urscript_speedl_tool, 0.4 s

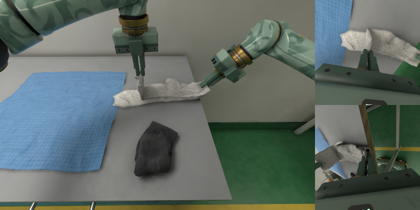R 175 307 373, -58 81 1, 81 58 0, 5. L -55 235 354, 1 100 0, 99 -1 10, 5. Base. Head 0 48. Camera 487, 0 74 67, 100 0 0

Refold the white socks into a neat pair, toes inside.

speedl(in_tool([0.000, 0.000, 0.000, 0.00, 0.00, 0.00]), a=5) # right
rq_move(255) # right
speedl(in_tool([0.000, 0.098, 0.015, 0.18, 0.00, 0.10]), a=5) # left
rq_move(239) # left
set_base([0.000, 0.000, 0.000])
set_head([0.00, 0.00])
